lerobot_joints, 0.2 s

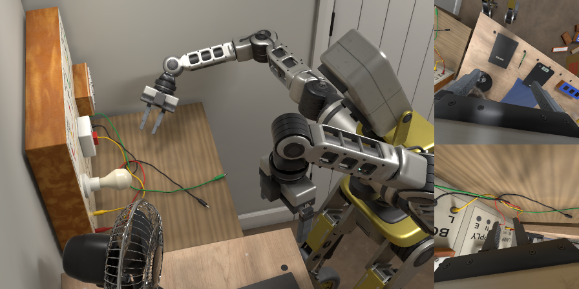R joints 101 98 -110 79 138 -53 -96, 432 -545 108, 68 40 -62, -69 63 -34, 28. L joints 151 12 -132 48 -32 115 -153, 437 162 472, 0 0 -100, 0 100 0, 110. Torso joints 358. Base. Camera 870 705 1367, -33 -61 -72, -87 50 -2
{"right_j1.pos": 100.9, "right_j2.pos": 98.1, "right_j3.pos": -109.5, "right_j4.pos": 79.4, "right_j5.pos": 138.5, "right_j6.pos": -53.0, "right_j7.pos": -95.7, "right_grip.pos": 26, "left_j1.pos": 150.6, "left_j2.pos": 11.6, "left_j3.pos": -131.5, "left_j4.pos": 47.9, "left_j5.pos": -32.3, "left_j6.pos": 115.3, "left_j7.pos": -153.0, "left_grip.pos": 100, "t1.pos": 358.3, "forward.pos": 0.0, "left.pos": 0.0, "turn_left.pos": 0.0}

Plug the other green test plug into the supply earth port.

{"right_j1.pos": 100.6, "right_j2.pos": 98.1, "right_j3.pos": -109.5, "right_j4.pos": 80.3, "right_j5.pos": 140.7, "right_j6.pos": -59.7, "right_j7.pos": -101.3, "right_grip.pos": 26, "left_j1.pos": 150.7, "left_j2.pos": 11.6, "left_j3.pos": -131.5, "left_j4.pos": 48.0, "left_j5.pos": -32.3, "left_j6.pos": 115.3, "left_j7.pos": -153.0, "left_grip.pos": 100, "t1.pos": 358.3, "forward.pos": 0.1, "left.pos": -0.1, "turn_left.pos": 0.0}
